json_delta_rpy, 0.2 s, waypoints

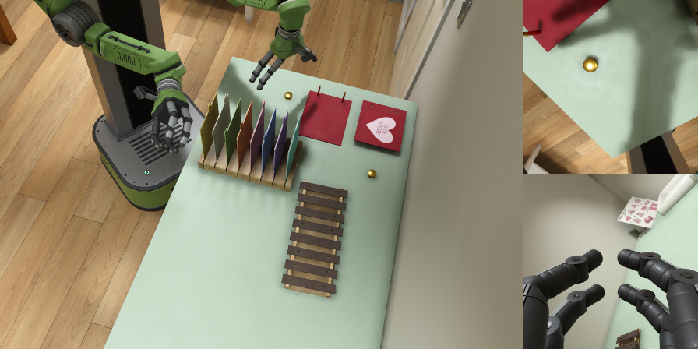R 601 -196 281, 87 -48 9, -23 -56 -80, 12, tips 18 -14 147, 18 14 146, -18 14 146, -18 -14 146. L 477 244 138, 0 0 -100, 0 -100 0, 126, tips 18 101 127, 18 -100 130, -18 -100 130, -18 100 130. Base. Camera 1210 -461 1219, -39 35 -85, 60 80 6

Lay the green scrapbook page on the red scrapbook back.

{"right": {"position": {"x": 33.3, "y": 57.2, "z": 59.5}, "rotation": {"roll": -22.1, "pitch": -0.8, "yaw": 13.8}, "index": {"index_x": 0.0, "index_y": 0.2, "index_z": 0.1}, "middle": {"middle_x": 0.0, "middle_y": 0.2, "middle_z": 0.1}, "ring": {"ring_x": 0.0, "ring_y": -0.2, "ring_z": 0.1}}, "left": {"position": {"x": 0.0, "y": 0.3, "z": -0.2}, "thumb": {"thumb_x": 0.0, "thumb_y": 0.6, "thumb_z": -0.6}, "index": {"index_x": 0.0, "index_y": -2.0, "index_z": -1.8}, "middle": {"middle_x": 0.0, "middle_y": -2.0, "middle_z": -1.8}, "ring": {"ring_x": 0.0, "ring_y": 2.0, "ring_z": -1.8}}, "base": {"forward": -0.2, "left": 0.1, "turn_left": 0.0}}
